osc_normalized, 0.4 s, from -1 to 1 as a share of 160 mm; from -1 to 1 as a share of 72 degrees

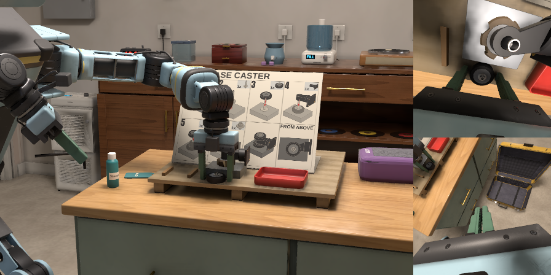R 515 -38 872, 41 49 -77, 76 -65 0, 4. L 538 425 717, 0 -1 -100, 96 27 0, 64. Base. Camera 1309 -791 1154, -54 81 -23, 84 55 -1

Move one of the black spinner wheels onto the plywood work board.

[0.000, 0.000, 0.000, 0.000, 0.000, 0.000, 1.00, -0.001, 0.001, 0.293, 0.000, 0.000, -0.003, -0.16, 0.000, 0.000, 0.000]
